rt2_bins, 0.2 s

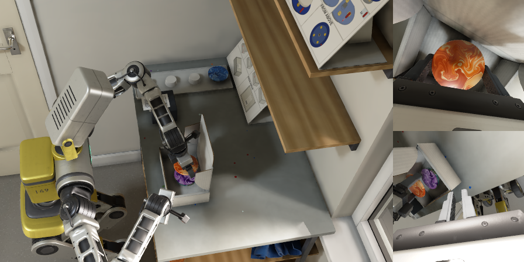R 350 -221 940, 25 41 -87, -42 -77 -48, 14. L 457 -26 886, 25 7 -97, 24 -97 -1, 94. Base. Camera 197 -1030 2433, 17 59 -79, 97 -23 4

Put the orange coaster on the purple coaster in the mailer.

0 128 128 128 128 128 128 222 129 128 128 128 128 128 69 128 128 128
